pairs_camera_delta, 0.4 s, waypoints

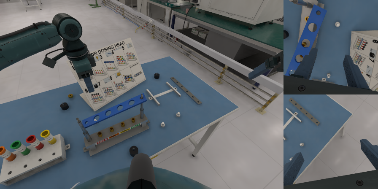R 399 -52 400, 8 27 96, 99 12 -12, 110. L -205 -39 517, 0 71 71, -50 -61 62, 51. Base. Head 0 45. Camera 608, 0 -71 -70

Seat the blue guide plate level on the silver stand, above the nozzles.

R: position x=+0 y=+1 z=+1 rotation rx=-0.1 ry=+0.1 rz=+0.0 | L: position x=+0 y=+0 z=+0 rotation rx=+0.1 ry=+0.0 rz=+0.0 | base forward=-12 left=+12 turn_left=-6.9
